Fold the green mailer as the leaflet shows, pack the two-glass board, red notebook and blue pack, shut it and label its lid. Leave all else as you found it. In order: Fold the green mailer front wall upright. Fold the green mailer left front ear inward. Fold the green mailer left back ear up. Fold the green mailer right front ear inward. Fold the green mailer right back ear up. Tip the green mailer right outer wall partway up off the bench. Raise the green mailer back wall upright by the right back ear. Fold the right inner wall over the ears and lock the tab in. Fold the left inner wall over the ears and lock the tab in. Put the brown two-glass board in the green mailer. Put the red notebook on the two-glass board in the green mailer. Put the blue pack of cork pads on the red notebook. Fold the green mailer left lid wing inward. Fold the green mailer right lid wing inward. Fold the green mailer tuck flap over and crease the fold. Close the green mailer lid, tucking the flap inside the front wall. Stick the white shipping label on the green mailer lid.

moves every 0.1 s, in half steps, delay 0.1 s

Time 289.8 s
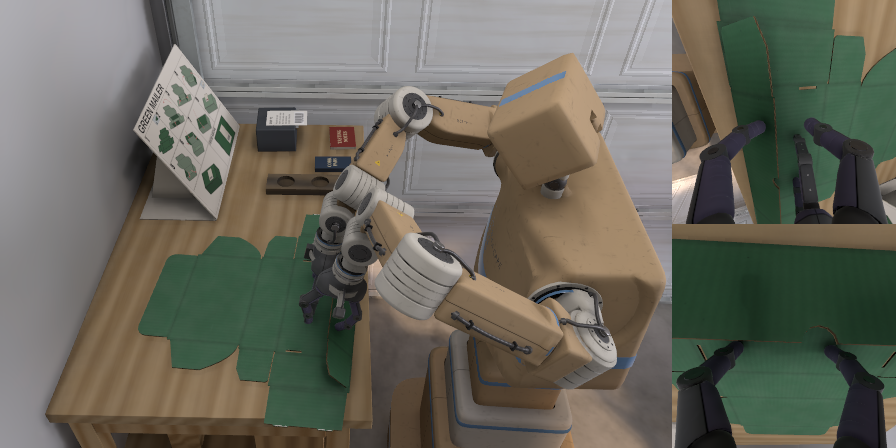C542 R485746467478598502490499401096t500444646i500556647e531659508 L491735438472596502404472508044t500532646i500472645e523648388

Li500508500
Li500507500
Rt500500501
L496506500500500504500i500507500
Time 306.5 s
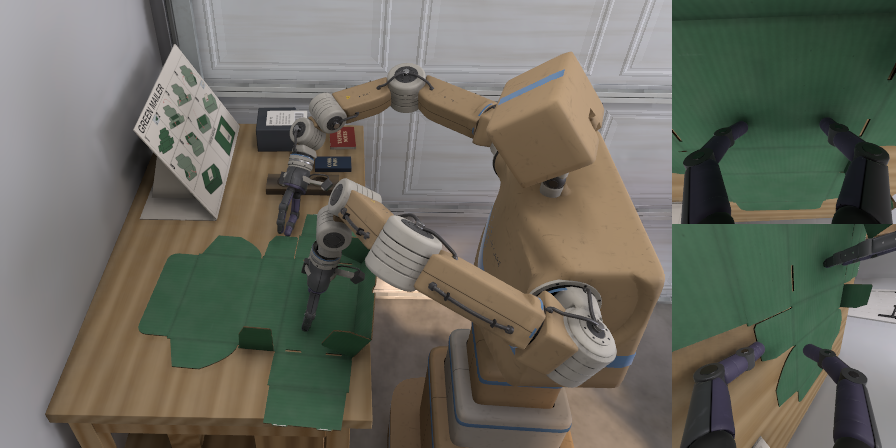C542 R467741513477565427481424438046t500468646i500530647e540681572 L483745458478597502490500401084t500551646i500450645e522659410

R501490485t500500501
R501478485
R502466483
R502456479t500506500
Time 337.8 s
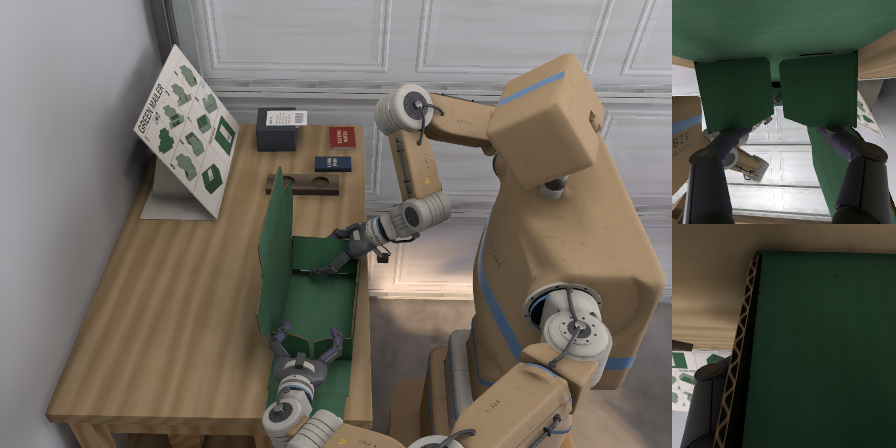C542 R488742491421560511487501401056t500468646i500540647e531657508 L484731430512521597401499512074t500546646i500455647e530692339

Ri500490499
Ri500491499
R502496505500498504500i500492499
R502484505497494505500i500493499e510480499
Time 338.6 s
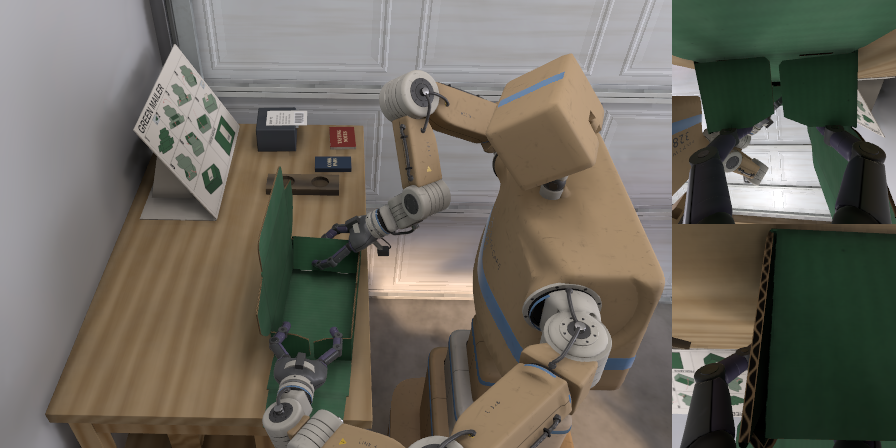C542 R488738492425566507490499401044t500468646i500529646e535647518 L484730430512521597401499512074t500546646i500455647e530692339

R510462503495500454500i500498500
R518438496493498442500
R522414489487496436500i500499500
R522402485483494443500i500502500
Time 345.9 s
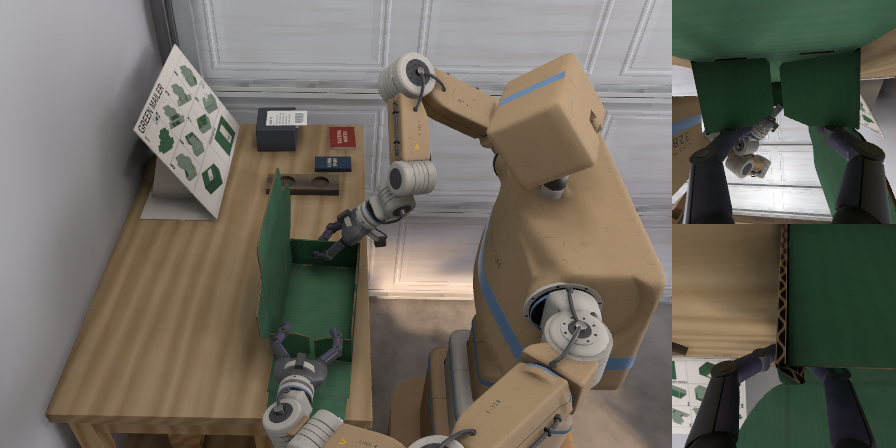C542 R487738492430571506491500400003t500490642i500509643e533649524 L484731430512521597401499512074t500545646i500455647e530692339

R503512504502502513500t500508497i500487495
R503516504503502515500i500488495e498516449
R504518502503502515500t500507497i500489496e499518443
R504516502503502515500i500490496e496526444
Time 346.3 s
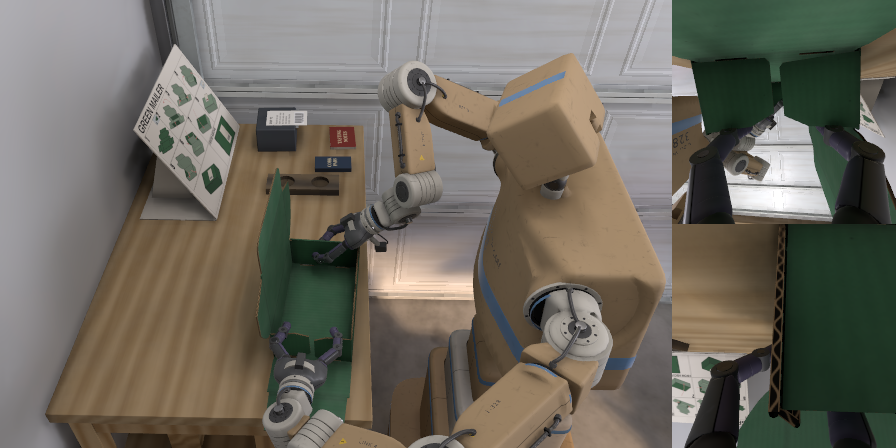C542 R487739492423564508490500401004t500489643i500510643e533651515 L484731430512521597401499512074t500545646i500455647e530692339

R503518499501500514500t500506498e492538452
R503520499501502510500i500491497
R502518501
R502516501502502501500t500508497i500488495
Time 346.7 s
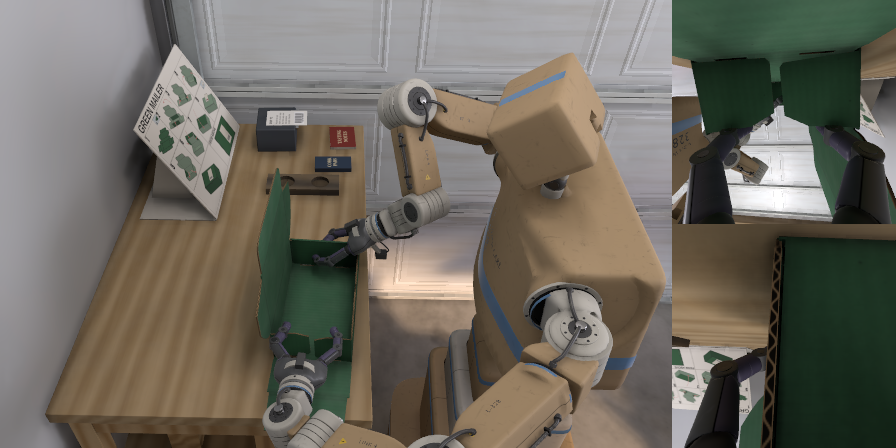C542 R487741492420559509489501401004t500488643i500509643e532655509 L484731430512521597401499512074t500545646i500455647e530692339

hold
R502514501
hold
hold
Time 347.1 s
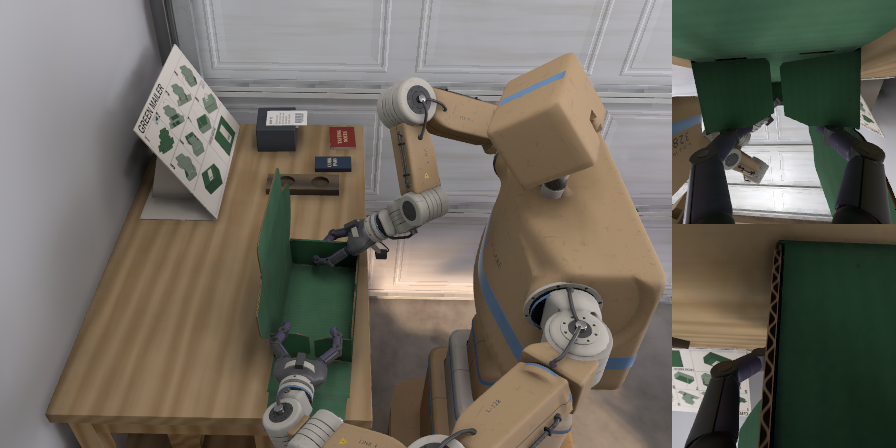C542 R487741492421560509490501401004t500488643i500509643e532654510 L484731430512521597401499512074t500545646i500455647e530692339

R502516501502504505500
R502520501e493532476 Lt500499500
R502520501503504506500e490536476 Lt500499499
Re493534471
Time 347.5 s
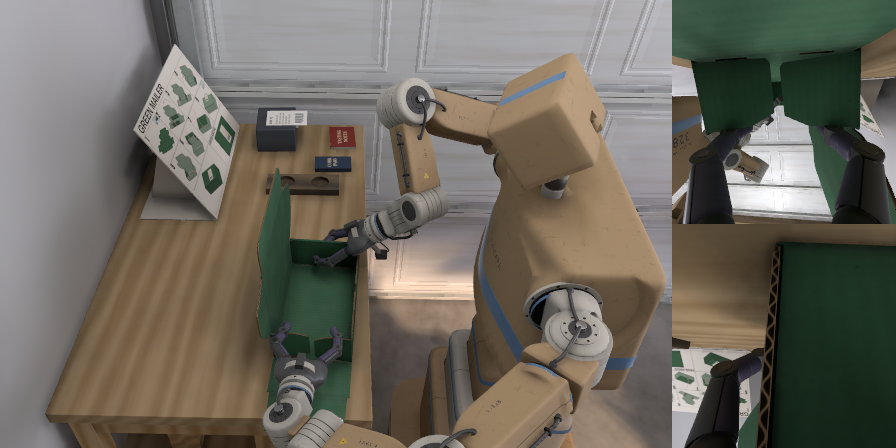C542 R487742492421561510489502401004t500488644i500509643e531656511 L484731430512521597401499512074t500545646i500455647e530692339

R500520500
Lt500499500
R501520503502506508500
hold
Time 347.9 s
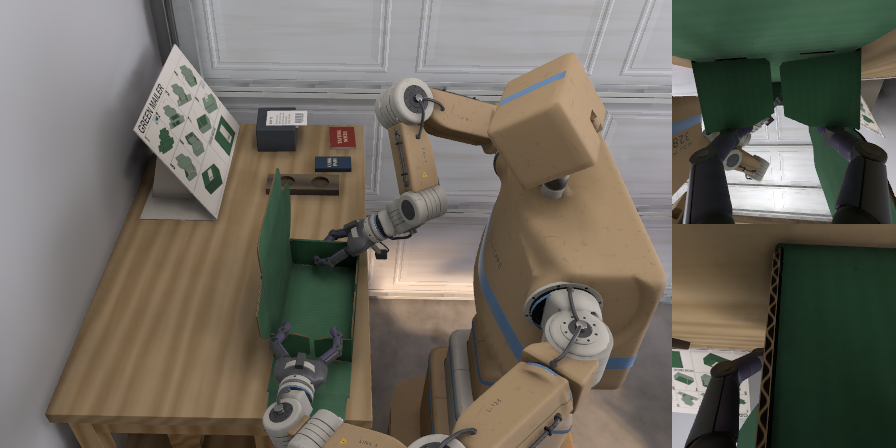C542 R487742491421561510489502401004t500488644i500509643e531656511 L484731430512521597401499512073t500545645i500455647e530692339

Lt500499501
R499520502502504508500
hold
hold
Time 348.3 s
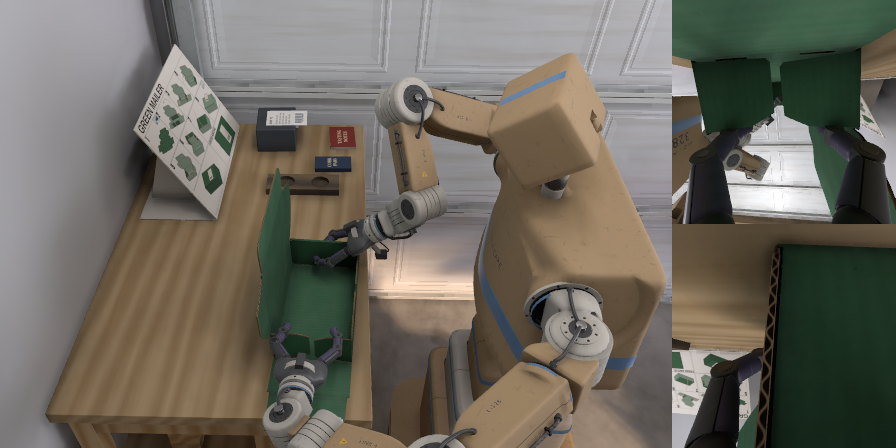C542 R487742491422561510489502401004t500488644i500509643e531656512 L484731430512521597401499512074t500545646i500455647e530692339

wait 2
R498518504 L503506504 B499502499
R495518509 L501506510 B498505498
R492518514 L501506512499498497500 B497508496
R490518515502502508500 L500506513 B496511495
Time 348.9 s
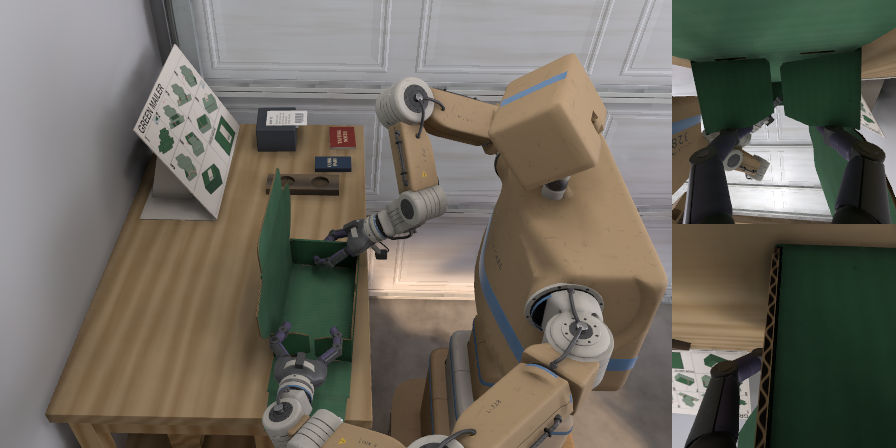C542 R487742492422561510489502401004t500488644i500509643e532656512 L484731431512521597401499513074t500545646i500455647e529692338

R489518517 L498506517501496498500 B495512494
R489518517504502509500 L498506517 B495512494
R490518515 L500506513 B496510495
R494518511502502508500 L500506509498498499500 B497508496
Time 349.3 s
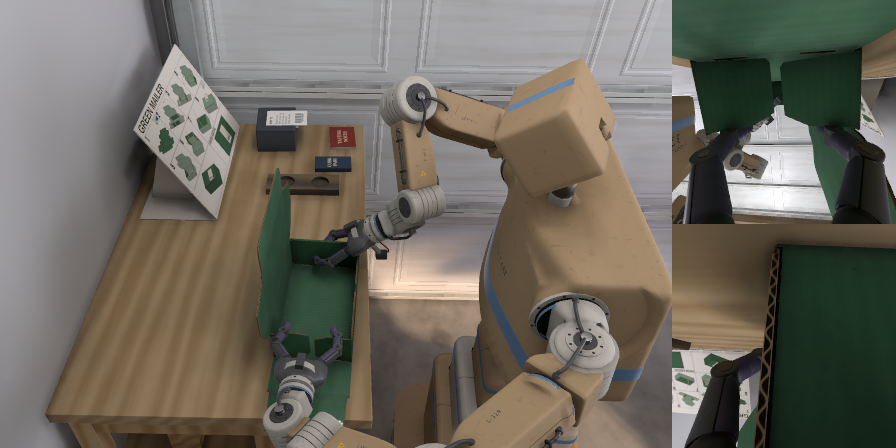C542 R487742491422561510489502401004t500488644i500509643e534656513 L484731430512520597401499513074t500545646i500455647e528693336

R496518507
L503506504
hold
hold
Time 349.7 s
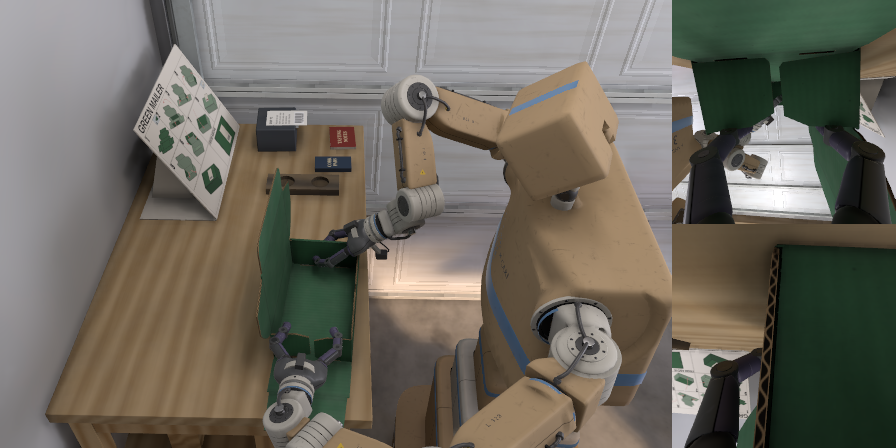C542 R487742491422561510489502401004t500488644i500508643e534655514 L484731430512521597401498512073t500545646i500455647e528693335

hold
R502502501500500500500 L502498501500500500500
R502506501e503498486
R502510501e502502462
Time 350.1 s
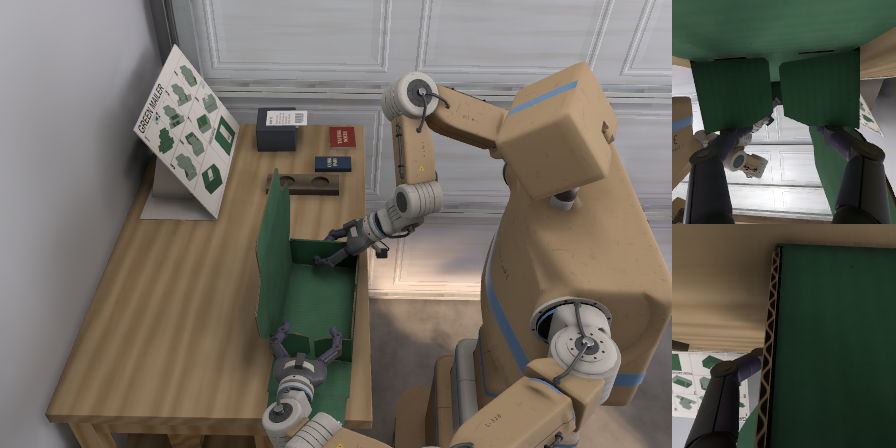C542 R487742491423563509490501401004t500488644i500508643e535654515 L484730431512521597401498512074t500545646i500455647e528693335

R503512499503504506500e498506461
R502514501t500510497e496512473
Ri500489496
hold
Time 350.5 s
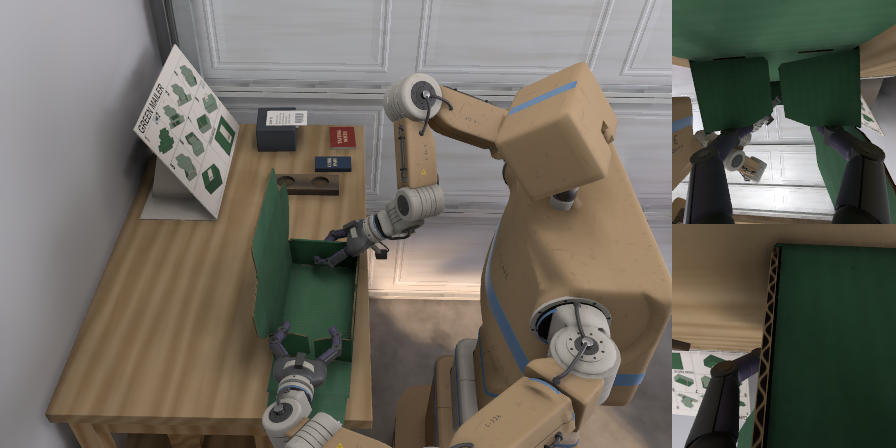C542 R487742491423562510489502401004t500488644i500508643e535653512 L484730430512521597401498512073t500545646i500456647e528693335

hold
R501518503503506506500 L504504502499500497500i500500499
R501522503504508509500 L505508503t500500499
R499524502504508509500
R499526502 L504508502i500499500
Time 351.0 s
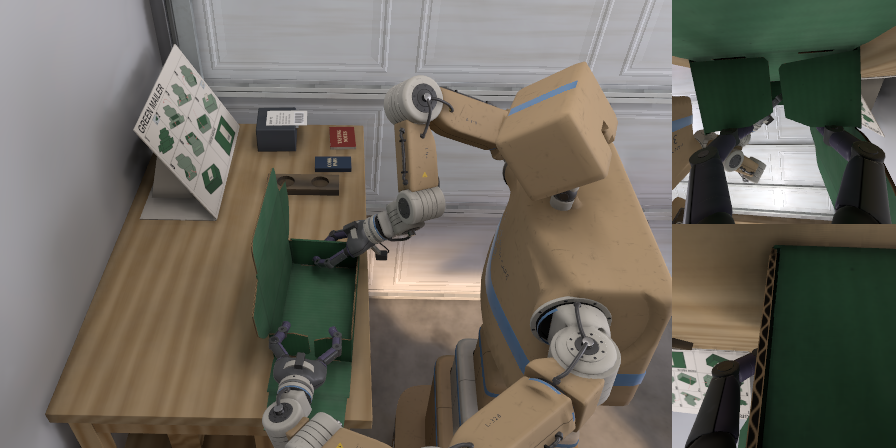C542 R487742491422561513486504401004t500488645i500508643e535654508 L484730430512520597401498512073t500546646i500456646e528693335

R500528504502504508500 Lt500499500
R499528506 Li500498501
R499526506501502507500 Lt500499501
hold
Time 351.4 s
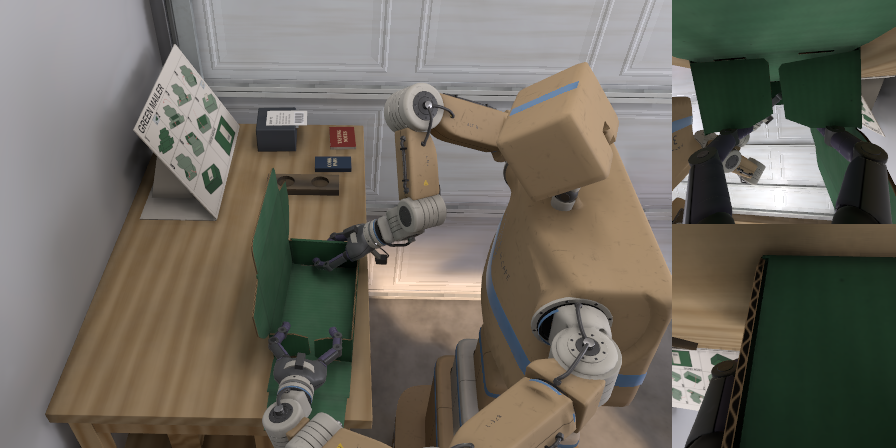C542 R487743491423562516484505402004t500487645i500507643e535655507 L484730430512521597401498513074t500546645i500455646e527693336

hold
hold
R499524506
R499528506 Lt500498500
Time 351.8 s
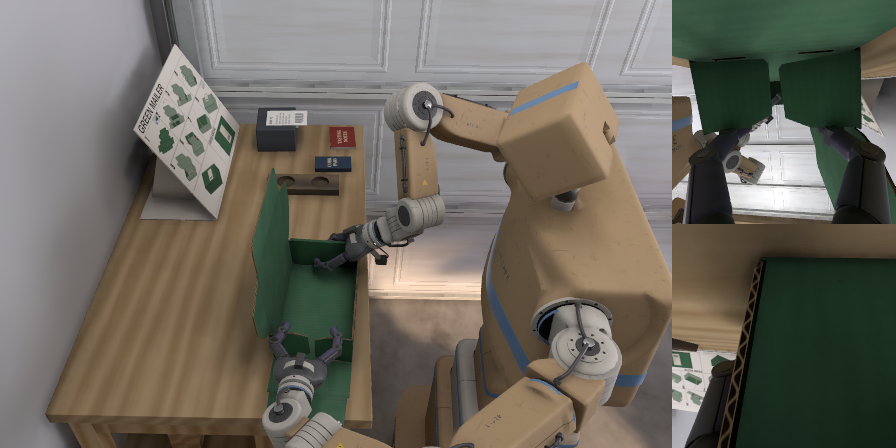C542 R487744491423562517483505402004t500487645i500507643e535656507 L484730430512521597401498513075t500546646i500454647e527693336

R499532506
R499534506 Li500501500
hold
Li500504500
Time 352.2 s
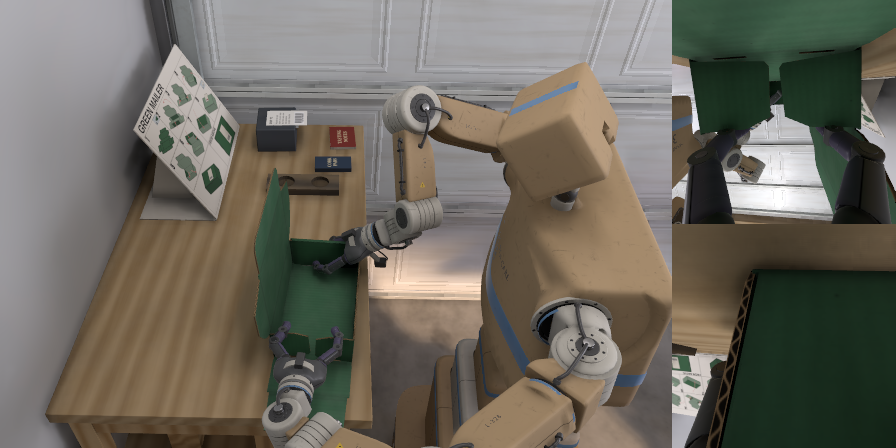C542 R487746491424563517482506402004t500485646i500506643e534657506 L484730430512520597401499513076t500545646i500452646e527693336

hold
Li500505500
Rt500509496i500493497 Lt500500501
R501514507t500503499i500498499 Li500506501
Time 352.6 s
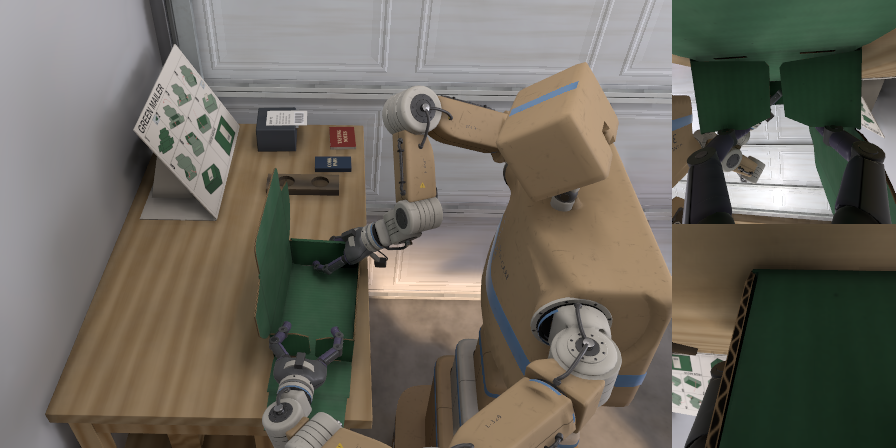C542 R487746491425563517482506402004t500485646i500506643e534657507 L484730430512521597401499513075t500545646i500453646e527693336

R501508507t500499500i500501500
R500502509t500497500i500503500 Li500506501
R501496510t500496500i500505500 Lt500500499i500507500
R501488510501496514500
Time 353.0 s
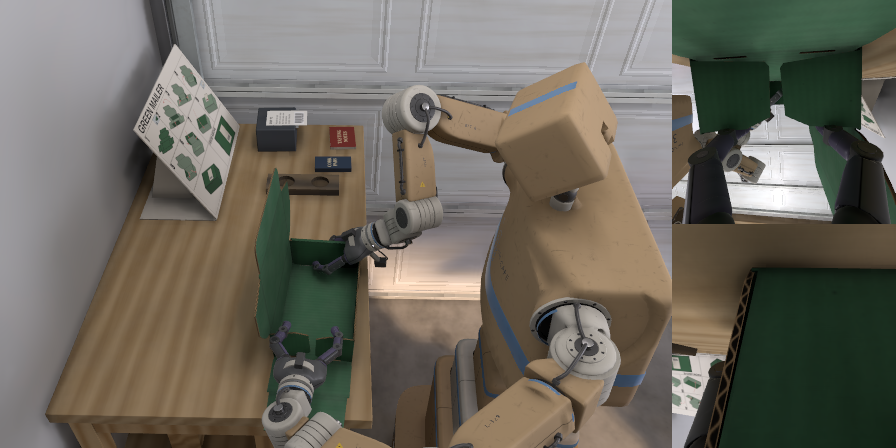C542 R487745491424563517482505402010t500482646i500509643e535657506 L484730431512521597401499513076t500545647i500453647e528693335

R501480507500494513500i500504501 Li500508500
R502476505498494508500i500506502
R502476505497494505500i500507503
Rt500499500
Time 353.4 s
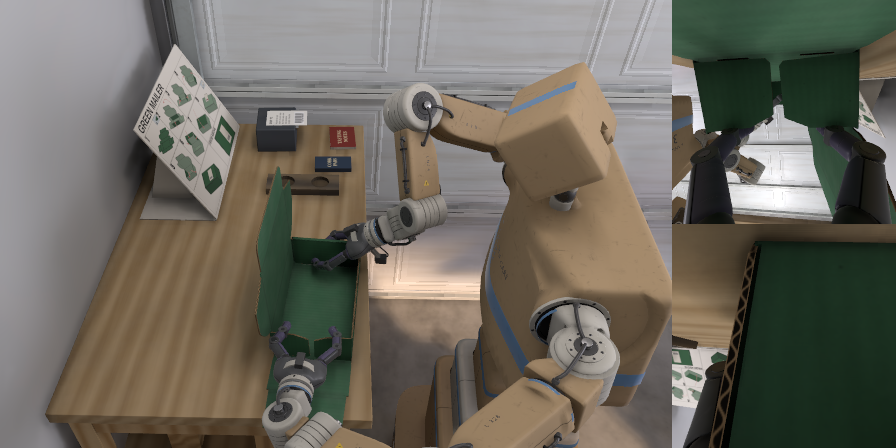C542 R487741492421560514485504401018t500480646i500515645e535654507 L484731431512521597401499513070t500545646i500458647e528693335

Ri500504502 Li500502500
R502498501i500503501 Li500501500
Li500500501
Li500499500
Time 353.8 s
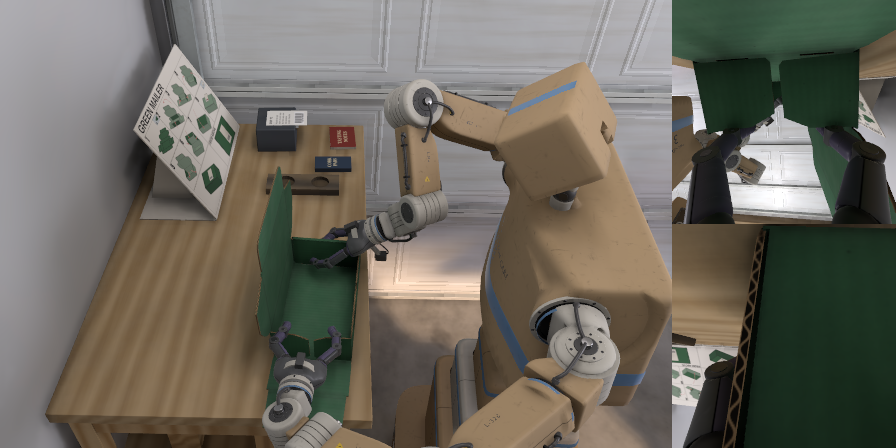C542 R487741492420559513486503401023t500479646i500519646e536654507 L484731431512521597401499513070t500545646i500458647e528693335

Li500499500
R504500502 Li500499500
R504500505 Li500498500
Lt500501500
Lt500502501i500498500
Li500498500
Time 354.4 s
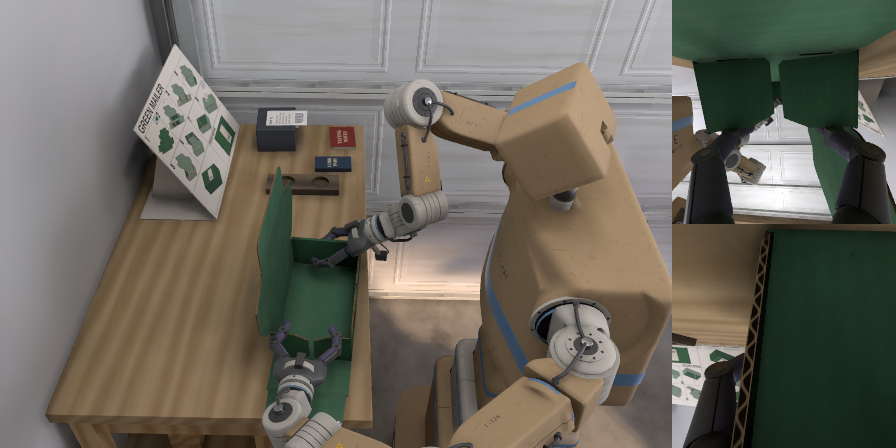C542 R487741492420559513486503401024t500479646i500520646e536654508 L484731431512521597401499513071t500545646i500457647e528693335

Li500497500
hold
Li500497500
R503496504498498492500t500489500i500511500 Li500497500
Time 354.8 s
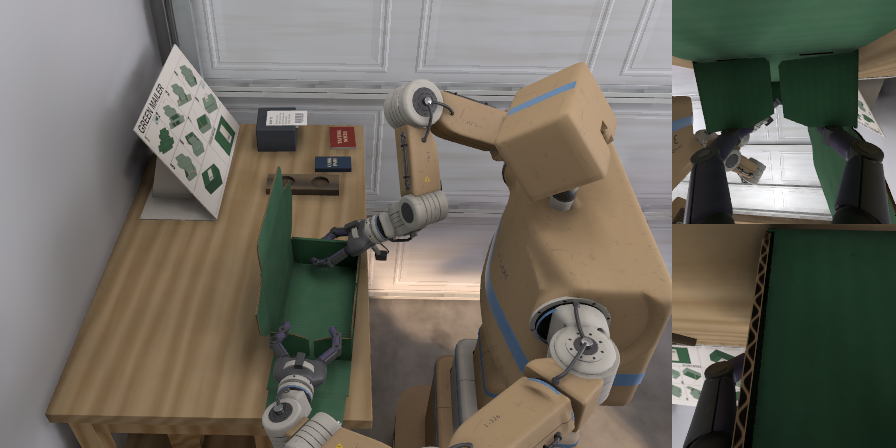C542 R487741492420559513486503401024t500479646i500520646e536654508 L484731431512521597401498513072t500545647i500456647e528693335

R504488505494498477500
R506482506491496466500e516462597 Li500496500
R507478504491494461500 Lt500502499
R511464501491496454500i500502500
